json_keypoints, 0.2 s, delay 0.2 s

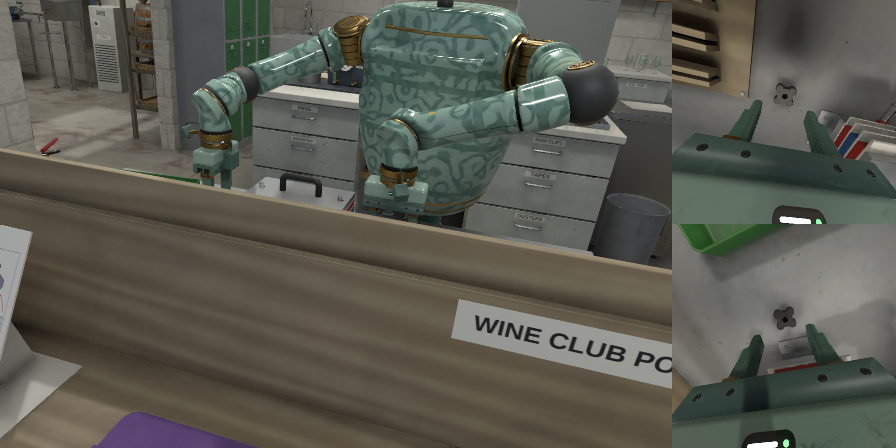R 519 -247 93, 0 0 -100, -94 -34 0, 60. L 426 136 94, 0 0 -100, 35 -94 0, 60. Base. Camera 1197 554 527, -74 -52 -42, -60 79 7
{"right": {"points": [518.9, -247.1, 212.8, 556.5, -233.0, 92.9, 481.6, -260.3, 92.7]}, "left": {"points": [425.9, 135.9, 213.7, 439.7, 99.1, 93.5, 411.5, 173.5, 93.9]}, "base": [0.0, 0.0, 0.000]}

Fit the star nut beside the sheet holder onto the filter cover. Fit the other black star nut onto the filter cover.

{"right": {"points": [518.0, -246.7, 201.7, 555.5, -232.5, 81.8, 480.7, -260.1, 81.6]}, "left": {"points": [426.5, 135.4, 202.4, 440.4, 98.7, 82.2, 411.9, 173.0, 82.5]}}
